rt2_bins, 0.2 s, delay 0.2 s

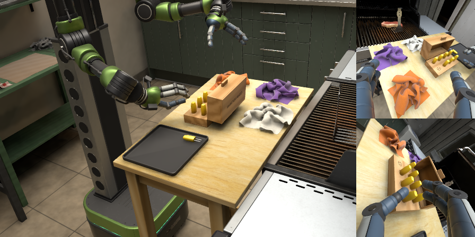R 535 -182 93, 59 77 -25, 53 -14 84, 24, tips 0 -21 146, 12 20 147, -12 20 146. L 547 141 177, 67 -55 -50, -58 -81 12, 126, tips 0 75 145, 12 -74 147, -12 -74 147. Base. Camera 1203 -1117 687, -52 69 -51, 83 54 -11

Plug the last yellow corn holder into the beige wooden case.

0 134 118 126 106 128 147 206 128 128 128 128 128 128 128 128 128 128 128 128 128 128 128 0 128 128 128 128 128 128 128 128 128 128 128 128
